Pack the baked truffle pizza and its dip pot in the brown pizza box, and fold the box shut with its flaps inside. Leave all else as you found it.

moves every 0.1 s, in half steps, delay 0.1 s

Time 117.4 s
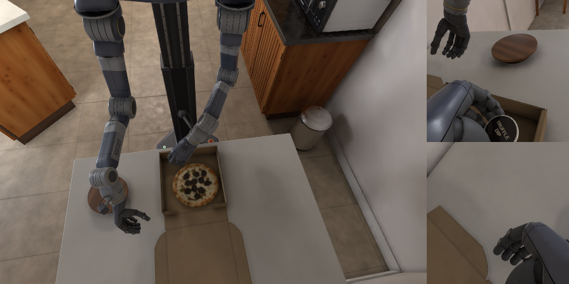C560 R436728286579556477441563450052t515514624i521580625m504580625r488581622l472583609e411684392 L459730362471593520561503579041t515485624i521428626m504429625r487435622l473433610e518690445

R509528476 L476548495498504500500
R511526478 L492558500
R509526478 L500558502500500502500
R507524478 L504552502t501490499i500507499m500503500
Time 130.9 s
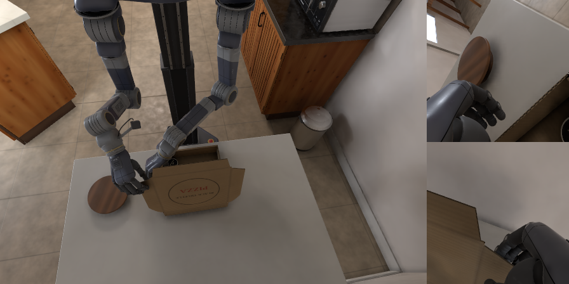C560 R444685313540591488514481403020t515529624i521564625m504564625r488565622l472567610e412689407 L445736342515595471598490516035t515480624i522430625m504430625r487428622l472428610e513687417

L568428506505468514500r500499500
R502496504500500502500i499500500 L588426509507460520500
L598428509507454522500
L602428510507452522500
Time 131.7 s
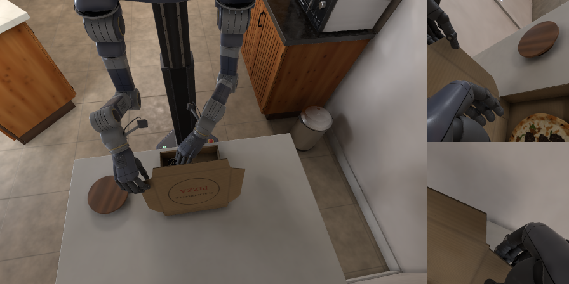C560 R445684313533594488515482403020t515529624i521565626m504564625r488565622l472567610e413689405 L480705346499599485573511568042t515482624i522425625m504425625r487425622l473422609e517690437

L602428510509452522500
L602428510509452522500
L602428512509452522500
L600430510509454522500
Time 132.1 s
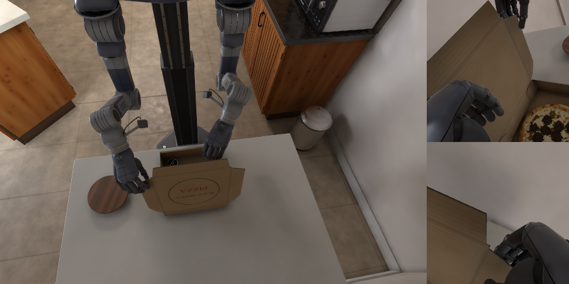C560 R445684313533594488515482403020t515529624i521564626m504564625r488565622l472567610e413689405 L502689348487598489541516590042t515482624i522425625m504425625r487425622l473422609e517690436

L586436497507456520500
L569446478503462516500
R500500502 L544460454500470512500
Ri500499499 L524472435498476508500
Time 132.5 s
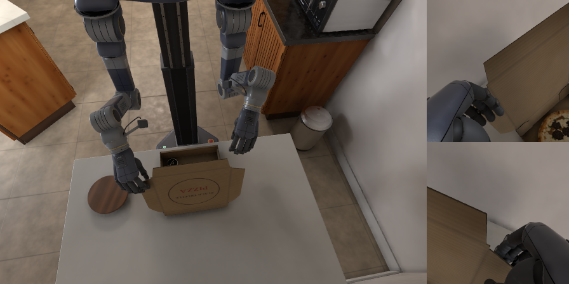C560 R445684313533594488515482403020t515529624i521564626m504564625r488565622l472567610e413689405 L520675347475596487507515599042t515482624i522425625m504425625r487425622l473422609e520689425

L511478428498478506500
L506482430496480506500
L504488446496486504500
Ri500499500 L501492468496492502500
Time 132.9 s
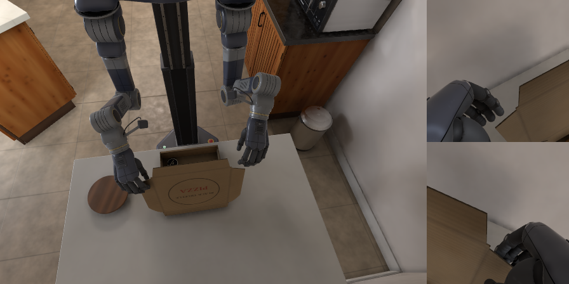C560 R445684313533594488515482403020t515529624i521564625m504564625r488565622l472567610e413689406 L524670331472594481489516598042t515482624i522425625m504425625r487425622l473422609e522686413

L500494486
hold
Ri500499500 L498498504500500500500
R500498502 L498500504
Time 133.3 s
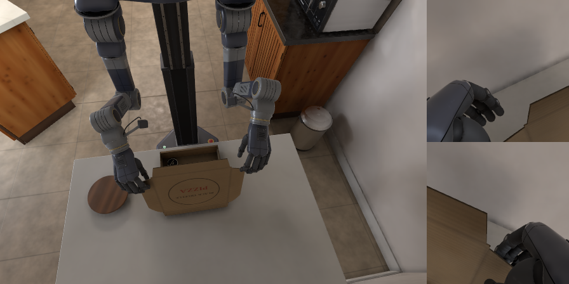C560 R445684313533594488515482403020t515529624i521564625m504564625r488565622l472567610e413689406 L525669326472594479486518597042t515482624i522425625m504425625r487425622l473422609e523685411

Rt500504500i500501500m500495500r500495500l500495500 Lt500495500i499504500m500503500r500505500l500505500
R502500502t500505500l500494500 L500508500t500494500m500504500l500506500
R504500502502498500500m500499500r500495500l500494500 L498516498i500504500m500504500r500506500l500506500
R506500504t500504500r500494500l500494500 L496528494502498500500t500496500i500504500m500504500r500506500l500506500
R504500504t500504500i500501500r500494500l500494500 L492538492t500496500i500504500m500504500r500506500l500505500
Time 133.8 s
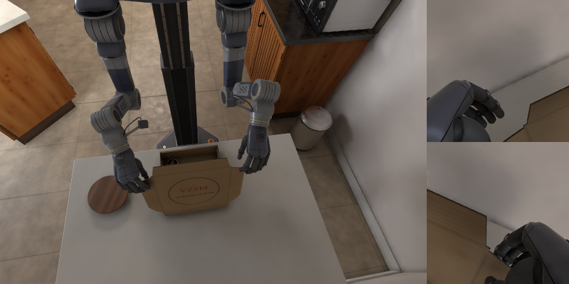C560 R445684313533594489515483403015t515533624i521565625m504561626r488560622l472561610e413689405 L524671326472594479486517597033t515477624i521429625m504429625r487430622l472428609e522686412

Rt500504500r500500499l500494500 L488546492t500496500i500504500m500504500r500506500l500505500
Rt500504500l500495500 L488544494t500496500i500504500m500504500r500506500l500505500
Rt500504500 L490536496t500496500i500504500m500504500r500506500l500504500
Rt500504500i500501500 L492524498t500496500i500504500m500504500r500506500l500504500
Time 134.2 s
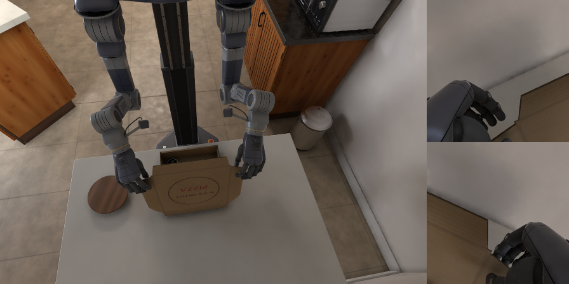C560 R446685314533594489516483403012t515538624i521566625m504563626r487559622l472554610e413689405 L522680324472594480485516597024t515472624i521434625m504433625r487437622l472434609e520687417

Rt500504500 L494512500t500496500i500504500m500504500r500506500l500504500
Rt500504498i500497499m500497499l501507500 Lt499495500i500505500m500504500r500506500l500504500
Rt501511495i500492498m500495498 L500498502t499495500i500505500m500504500r500506500l500504500
R500498502t502518492i500489498m500493498r500498499 Lt500495500i500505500m500504500l500504500
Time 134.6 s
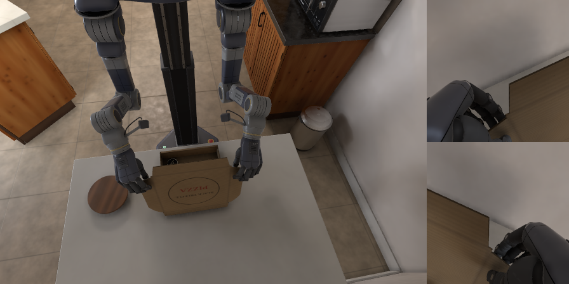C560 R446685314533594489516483403008t516542624i521567625m504563626r487560621l472553610e413689405 L521684323472594480485516597015t516468624i521438625m504438625r487443622l472439609e520688419

Rt502517493i499490498m501493498r500497499 Lt500495500i500505500m500504500l500504500
Ri499493498 Lt500495500i500505500m500504500l500504500
Rm501493497 Lt500497500i500505500m500504500l500504500
Ri500492497m500492497l500499500 Lt500500499i500505500m500504501
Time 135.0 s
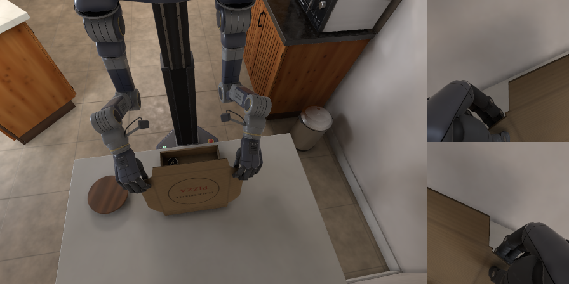C560 R446685313533594489516483403000t516547622i521561624m504560625r487560621l473560610e413688405 L521684323472594480485516597003t515463625i521445626m504443625r487447622l472444609e520688419

Rr501497499 Li500501499m500504500
Lt500494499i500503499m500500499r500502499l501504500
Lt501484495i499507497m500501498r501503499
Lt502476492i499511496m500503498r501504498
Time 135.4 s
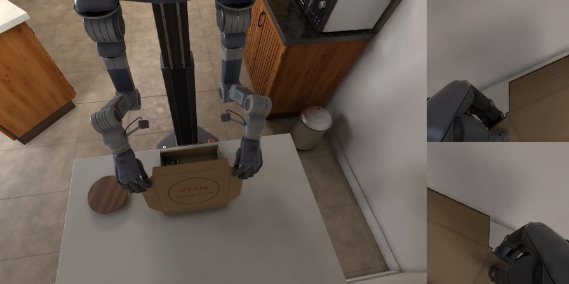C560 R446685313533594489516483403000t516547622i521560624m504560625r488559621l473559610e413689405 L521684323472594480485516597001t515463624i521447626m504447625r487448622l472448609e520688419

Lt503475490i499513495m501505498r501505498
Lt503477490i499513494
hold
R500500500500506500500 L500498504500494502500
R500500498500512498500 L500498506498488502500
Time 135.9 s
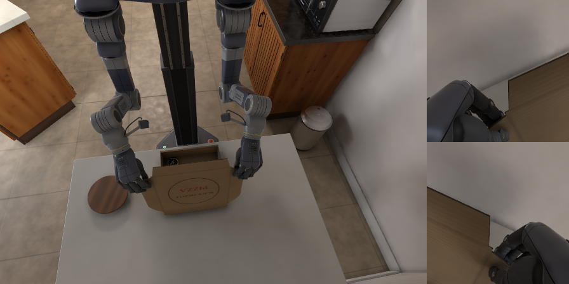C560 R446684313533594489516483403000t516547622i521560624m504560625r488559621l473559610e413688405 L521684323472594480485516597000t515460624i521447626m505447625r487448622l473450609e520688419

R500500502500522496500 L498498508498480504500
R500502508500530494500 L498500510498472506500
R500502512500534494500 L498502512498466506500
R500504512500536492500 L498502512496464506500
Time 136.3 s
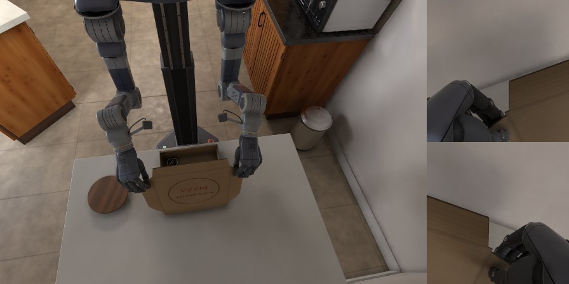C560 R446684313534593484501483402000t516547623i521559624m504560625r488561622l473559610e413689408 L521684324473593475471517594000t515460624i521448625m505447625r487447623l473450609e518689423

R502504512498536492500t502516492i500495498 L498502512496464508500i499512495r501508496
R502504512500536492500 L498502512498464508500
R502504512500536492500 L496502512498462508500i499509496
R501506514500538492500t503518492i500498500 L496504514498462510500
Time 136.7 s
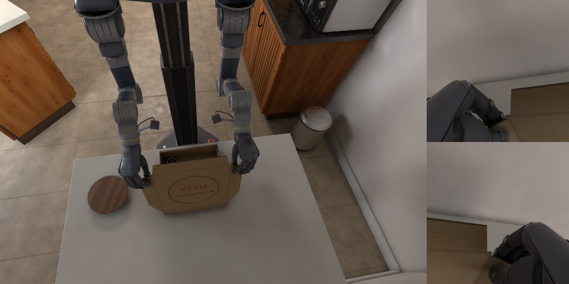C560 R446685315533591474474483405000t515545623i521558623m504560626r488564622l473559610e413690413 L521684326477591465446518583000t514461625i521450625m505447625r486444623l473450609e517690429

R501506516500538490500 L496504514498464512500
R503506516502536488500 L493504516498464512500t507475490i499506498
R503508516502536488500t506519492r500490496 L494506514496462510500r503512494
R505508514500536488500i499500500 L494506514496462512500r503513494
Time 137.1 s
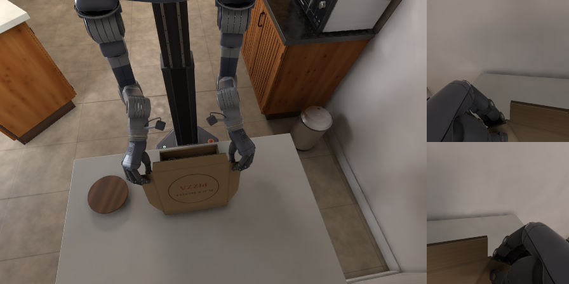C560 R447685318532588465449485416000t513544623i521557623m504561626r488567623l473559610e413690415 L520685329481588458425515565000t512462625i521451624m505446625r486442624l473450609e516690431

R505506514500536488500 L492506514496464514500r502513494
R505506514502536488500t507519492r500491497 L490506514496464514500t508475490r501512495
R505508514502536486500i500499500 L490506512498464514500
R507508516503536484500 L490506512497466516500
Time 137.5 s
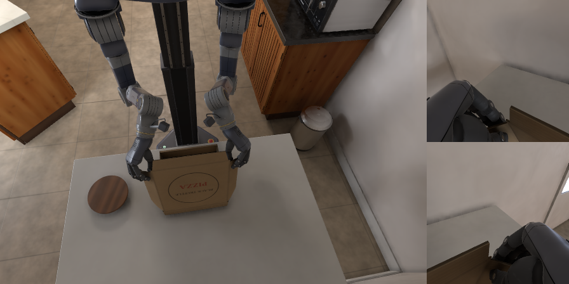C560 R447686320529585456428489432000t513545623i520557624m504561626r487567622l473559610e414690414 L519685331486585449410510542000t513462625i520451625m505446625r487442623l473450609e516690432

R507508516505534480500 L490506514497468518500
R505508514505532478500t507518492m501490495 L490508514497468522500
R505508514505530478500 L490508514497470524500
R507508514505530476500 L490508514495470524500
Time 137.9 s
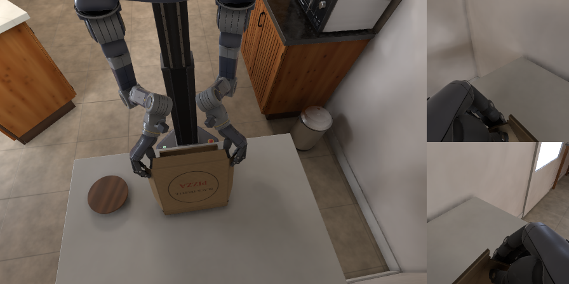C560 R448687323528582450412501452000t514545623i520558624m504561626r487566622l473559610e416689411 L518686334489582444402500518000t513462625i520450625m505446625r487442623l473450609e515690429

R507508514503530474500 L490508512495470526500t509475490m500506497
R507508514503530474500r501493498 L490508512495470526500
R506508512503530474500 L490508512493472526500
R506506510501528474500 L490506510493472526500
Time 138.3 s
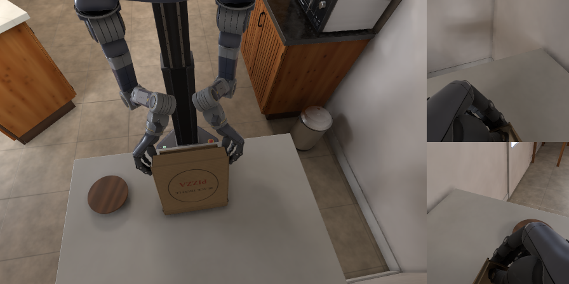C560 R449688326530578445405517472000t515545623i520558624m505561625r487565621l473559610e418689409 L516688336489578438401483497000t514462625i520450625m505446625r487443622l473450609e514689427

R508506510501526474500 L490506508493474526500
R508506508501524476500i500498499r500495499 L490506508491476524500
R506504506501518480500 L492504506493482518500
R504504504500512486500 L494504504496488514500i500506497r501508496
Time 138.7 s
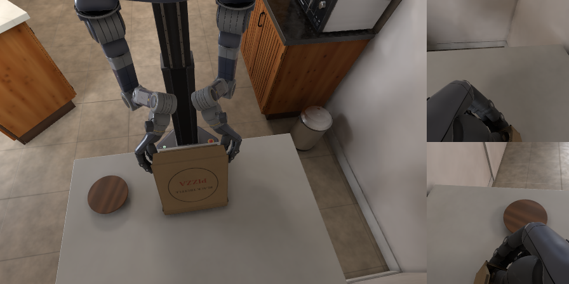C560 R450688327532572439406534491000t515545623i521558624m505561625r488564621l473559610e419689408 L514689338489572432408466479000t514462625i520450625m505446625r487444622l473450609e514689427

R504502502500506492500
hold
hold
R498508512496500496500 L500506512496500504500i499506498r501507497
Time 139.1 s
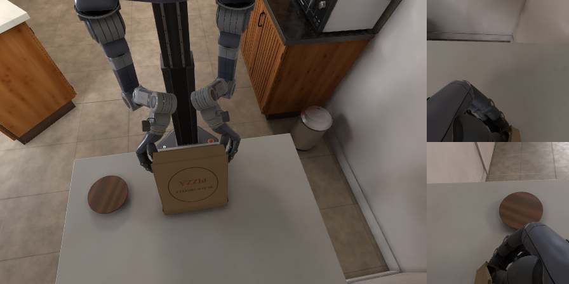C560 R450688328532570437408539496000t515545623i521558624m505561625r488564621l473559610e419689408 L514689338489570430411462475000t515462625i521450625m505446625r487444622l473450609e513689426

R495514528492500494500 L499514528490502504500
R490524548486498494500t506519491 L496524548484504503500
R488534564482494493500 L492534564482506501500
R488540570482490497500 L492540570482508499500
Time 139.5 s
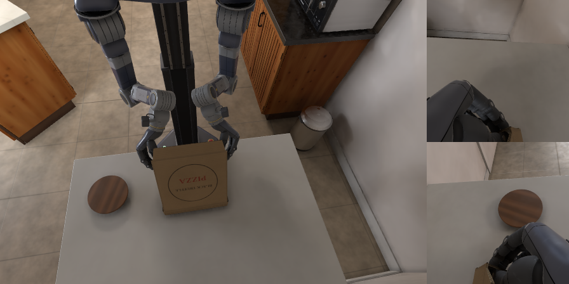C560 R449691333534566433409541493000t515544624i521558624m505561625r488564621l473559610e414690417 L513692344488566426411460479000t514462625i521450625m505446625r487443622l473450609e517690437

R488542568484488501500 L492542568484512495500
R490544560484486507500 L492542560486516490500
R490546550484484513500 L494544550489518484500t510475490m499508496
R493544538483484517500 L497542538491518480500
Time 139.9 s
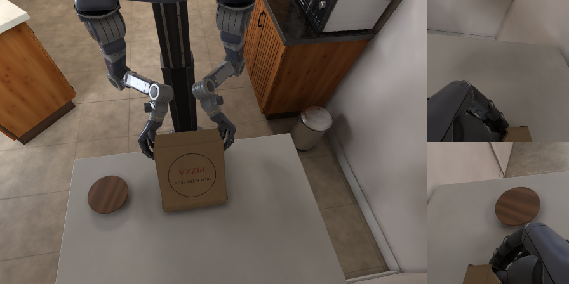C560 R447700347540557428409537479000t515545623i521558624m505562626r488564622l473559610e397687438 L512700357485557419407464492000t514462625i521449625m505445625r487443622l473450609e527685462

R493540530483484517500 L497536530491516480500
R495530522488488514500 L497528522493512484500
R497520516492492510500 L498518514496508490500
L500508506
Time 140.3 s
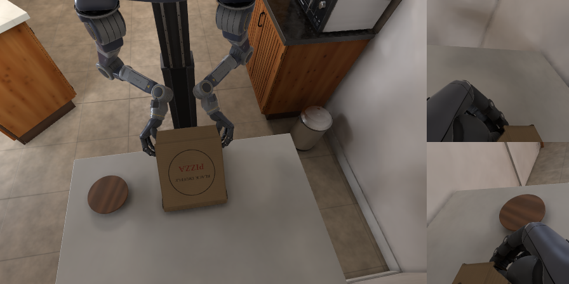C560 R445708354541553426409521465000t517545623i521559624m505561625r488563621l473559610e387681446 L511708364485552416402480505000t516461625i521448625m503446625r488445621l473450609e534679472

R500504502 L500502502
Lt506476490i499508497m501506497r500504498
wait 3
L500500500
hold
Lt506476490i500509496m501507496
hold
hold
R498502502t502509496i500498499m500495498r500499500 L500502500t503488496i499504499m501504498r501502499
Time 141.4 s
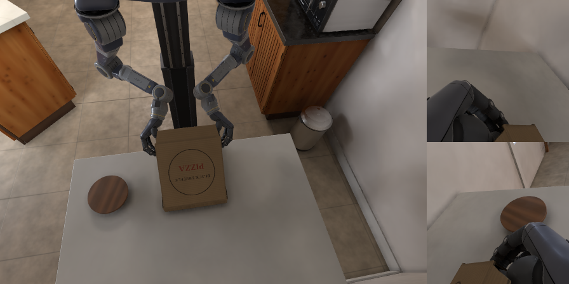C560 R445709355541552425409519463000t517546623i521559624m505561625r488562621l473559610e386681446 L511709365485552416402482506000t516461625i521448625m503446625r487446621l473450609e535679472

Rt500499500i500499500m500499500r500499500 L500502502t499500500i499500500m500500501r500500501
Rt500499500i500502500m500502500r500502500l500502500 Lt500502500i499499500m500498500r500498500l500498500
R500504502t500498500i500503500m500503500r500503500l500503500 L498502502502502500500t500502500i500497500m499497500r500497500l500497500
R500506504504500502500t500497500i500505500m500504500r500505500l500505500 L498506506506502500500t501503500i500496500m499496500r500496500l500495500
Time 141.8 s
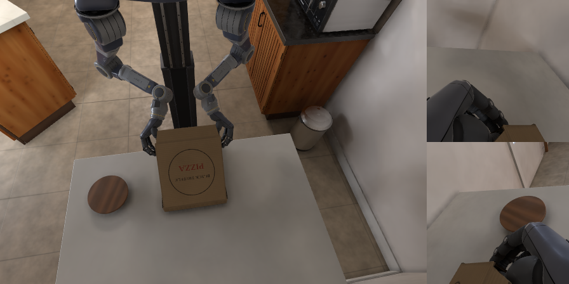C560 R445709355541553425409519463003t517543623i521560624m505562625r488563621l473560610e386681446 L511709365485553416402481506003t515463625i520447626m503445625r487444621l473450609e535679472

R498508510510500504500t499487500i500509501m500508500r500508500l500510500 L496512512512500500500t500507500i500488501m500492500r500492500l499490500
R495516520518502507500t499486501i500507501m500505500r500505500l500508500 L495520520520498499500t500514500i500484500m501487500r500485500l499482501
R493526528524504511500t499488501i500503501m499501500r500501500 L495530528528496497500t499520499i500482499m501483500r500482500l500475501
R485528529528504513500t499493501i500499501m499499500 L503530530534496495500t499525499i500476499m501480501r500477500l499474501
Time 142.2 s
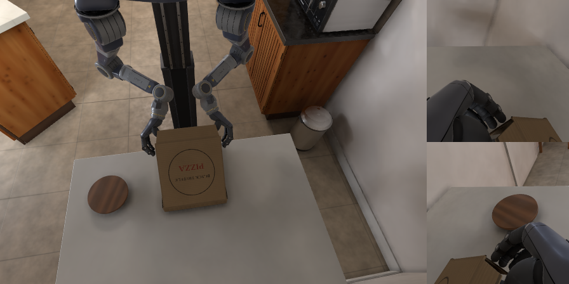C560 R444713358538561431408519466022t516531624i521569625m505569625r488570621l473569610e387681446 L510713368485562423402481504024t516473625i520433626m503434625r487432621l472435610e534679472

R475526525532504513500i500498500 L515526531536494493500t500527499i500473500m500477501r500474500l498474497
R455516514533506515500 L541512529538490489500t500527499i500473500m500474501r500477501l500480494
R438504504535506515500 L563496526539488485500t500519498m500476499r500479500l502486494
R436494486533500517500 L571484517537492479500i500491499m500485499l502492496
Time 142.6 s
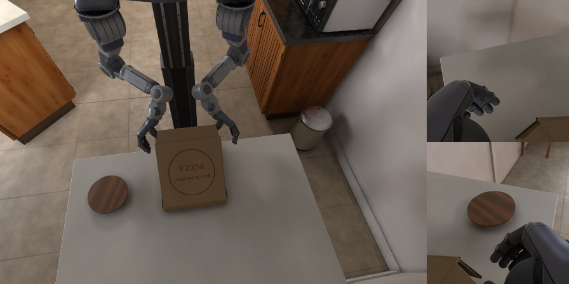C560 R436718363528580447405515474026t515527625i521567625m504568625r488568621l473569610e389681447 L517718375494582443401488493089t515506624i521400626m504404627r487402623l471405607e531681470

R443488466529492517500 L564474504533498475500t500504499i500497499l500493497
R462480441521482519500 L539458483523514471500l499494497
R483474419513472518500 L513444460513530466500
R503480410509468514500 L498436448507540464500
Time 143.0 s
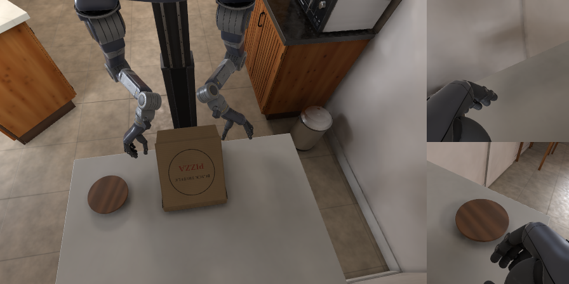C560 R426716356521591464405510470026t515527625i521567625m504568625r488568621l473570610e396684444 L528713376508591460400506495096t515513623i521395624m504394626r487393622l472397603e527684465

R519488409506466508500 L490432444505546464500
R539502411502466496500 L488430444503548464500
R555516416501468486500 L486430445503548466500
R565524420501468482500 L480436453505546470500
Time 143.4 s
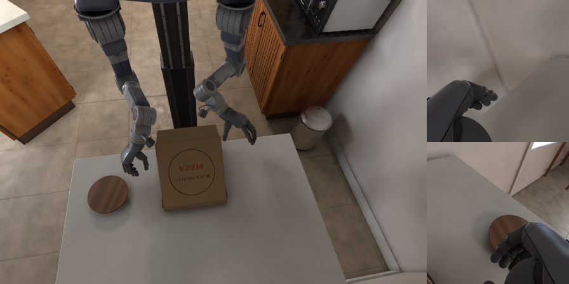C560 R432715334526593475417509446026t515527625i521567625m504568625r488568621l473570610e407689431 L527696362520589459412535532096t515513623i521395624m504394626r487393622l472395602e526686459

R571528420501468480500 L467444465507546478500
R571530420501470478500 L444458486510546494500
R573530421501470478500 L424474507518546509500
R573530421501470478500 L409484521521544517500
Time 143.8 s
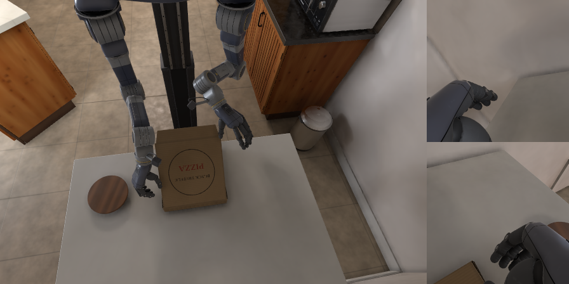C560 R448721316545588485434521428026t515527625i521567625m504568625r488568621l473570610e415690417 L517686356515590459432539562096t515513623i521395624m504394626r487393622l472395602e525687455

R573530421501470478500 L401488526523544521500
R571532428499468480500 L399490526525544523500
R572532439497466484500 L401492524525544523500
R573534461492462490500 L405496523523542519500
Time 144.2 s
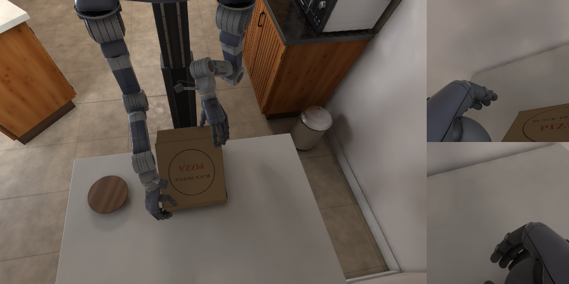C560 R464727299560580498457530415026t515527625i521567625m504568625r488568621l473570610e422687401 L495683362489596476453517587096t515513623i521395624m504394626r487393622l472395602e523689448

R573534483486460496500 L411502521521538515500
R570534499484460499500 L427520513518532505500
R568532506484460501500 L446536504510526494500
R552526508488470502500 L468536499504516492500
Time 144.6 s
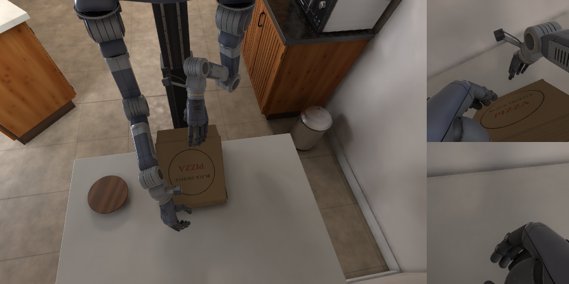C560 R480734295561579509485523404026t515527625i521567625m504568625r488568621l473570610e425683391 L477686365479598495478501598096t515513623i521395624m504394626r487393622l472395602e518690439

R534516507492480502500 L484526499502508494500
R516508507 L494514502500504496500
R506504506498498500500 L498504502
hold
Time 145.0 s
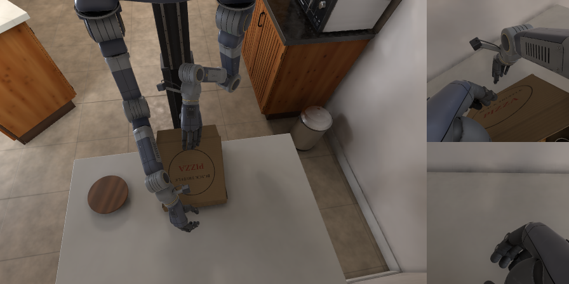C560 R486737295559580513498518402026t515527625i521567625m504568625r488568621l473570610e426681387 L473691365483598497484500599096t515513623i521395624m504394626r487393622l472395602e518690439

hold
R498508504 L500504498502500500500
R498520506 L502510494504500500500
R498536510 L502516490508500502500
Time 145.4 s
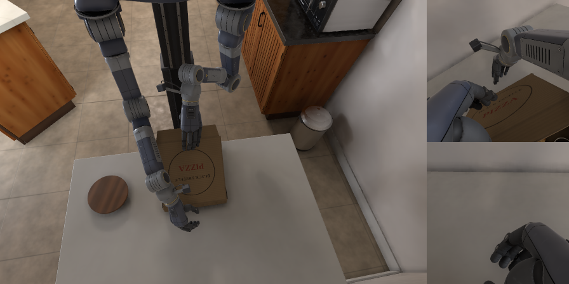C560 R486739296559580513498517402026t515527625i521567625m504568625r488568621l473570610e426681387 L473692364483599498485499599096t515513623i521395624m504394626r487393622l472395602e518690438

R498544512 L502520488510500502500
R498540514 L502524490508500500500
R497528516 L502526494506500500500
R498514514 L500526502
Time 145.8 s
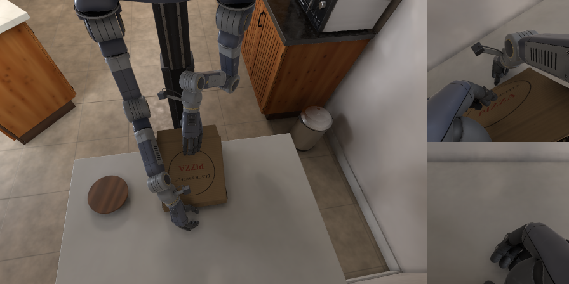C560 R485747298559580513498517402026t515527625i521567625m504568625r488568621l473570610e426681387 L474697362482598505485492599096t515513623i521395624m504394626r487393622l472395602e517690437

R500504512 L500528506
L500532512498500500500t500497501
L500536514496500500500t500496502
R500500502t500498500 L497540516496500500500t500495502
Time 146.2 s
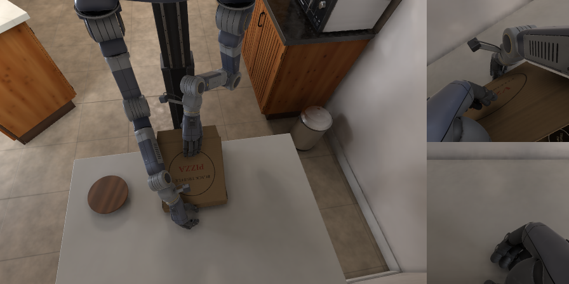C560 R485749300559580512498517402025t515528625i521567625m504568625r488568621l473570610e426682389 L474703364482598505485492599096t515515622i521395624m504394626r487393622l472395602e519690441

L497542518494500498500t500494502
L499544516494500498500t500491503
Rt499494500 L500544512494500500500t500490503
Rt499493501 L500540504492498500500m500501500
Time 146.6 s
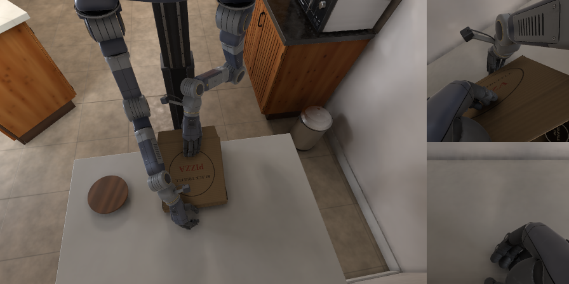C560 R485748300559580512498517402021t516531624i521567625m504568625r488568621l473570610e426681388 L473711368482598500485497599096t515516622i521395624m504393625r487393622l472395602e524689449

Rt498491501 L502536498492498498500t499490503
Rt498489501 L504532492490498498500e518496511
Rt498487501 L504530488486500498500t499489504m500502501r500501499
Rt497485502 L507528484480500495500t499487504
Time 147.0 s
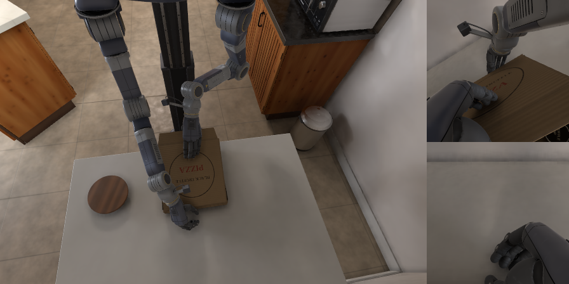C560 R485747299559579512497517401018t517534623i521567625m504568625r488568621l473570610e426681388 L473717368484598492485506599096t515517621i521395624m504393625r487393622l472395602e529687455

Rt497482502 L507526480476498495500t499484505
Rt495479503 L507528476472498495500t499479507
Rt495475503 L509530474472498495500t500478507m500502500r500500501
Rt493472503 L509532474478498497500t499478506m500503500
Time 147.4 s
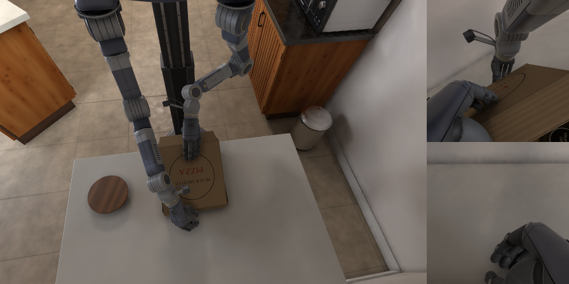C560 R485746298560579512497517401014t518538622i521567625m504568625r488568621l473570610e426681387 L473721366487595471486527595096t516519620i521394624m504392625r487393621l472395602e533685459

Rt493470502 L509534476486498498500t499477506
Rt492468502 L509530482496498498500t499480505i500502501m499506502
Rt492468501 L506524488502498500500m499508503r500505502
Rt492470500 L506520494t499486503i500505502m498510503r500507502
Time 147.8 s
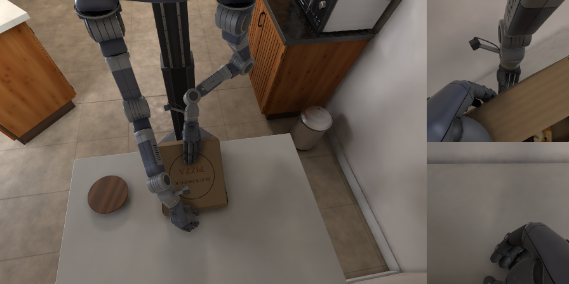C560 R485747297560579512497517402023t517529624i521567625m504568625r488568621l473570610e426681387 L473724362489590457486541590096t515508624i521390623m505388623r488389620l472395602e534684460

Rt492476499 L504514498510500502500t499490502i500506502m498511503r500507503
Rt493482499 Lt499493501r500508503
Rt494490499 Lt500497500i500504501m499509502
Rt495496499 Lt500499500r499505501
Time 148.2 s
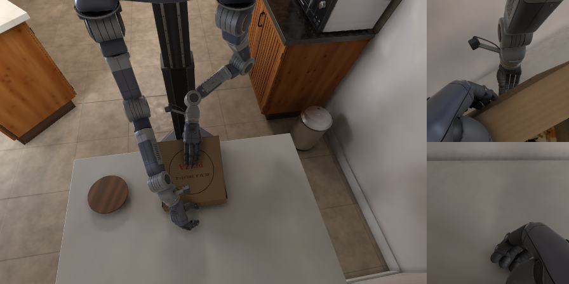C560 R485748299559580513497518402041t513511625i521567625m504568625r488568621l473570610e426681388 L474725361489590458487541590092t514501626i521395624m504393625r488393622l472395602e534684460

Rt496499499 Lt500501500
Rt497502499 Lt500502500r499503500
Rt497504500 Lt501502499i500499500r499502500
Rt498505500 L502510502t501501500
